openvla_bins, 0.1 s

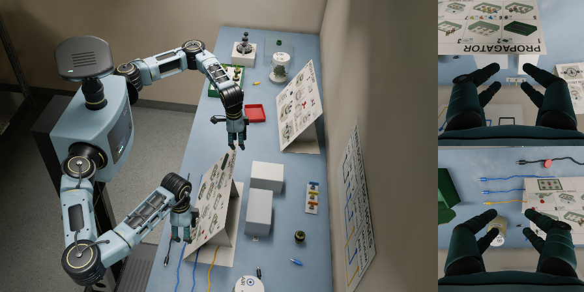R -106 273 1292, 7 71 70, 16 -70 70, 43, tips 19 -29 131, 19 29 131, -19 29 131, -19 -30 131. L 75 -15 1537, 15 71 69, 16 -70 69, 35, tips 19 26 131, 19 -26 131, -19 -26 131, -19 25 131. Base. Camera 1425, 2 -70 -71

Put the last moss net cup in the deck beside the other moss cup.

128 128 128 128 128 128 99 128 128 128 128 128 128 128 128 128 128 128 128 128 128 128 128 128 128 80 128 128 128 128 128 128 128 128 128 128 128 128 145 128 128
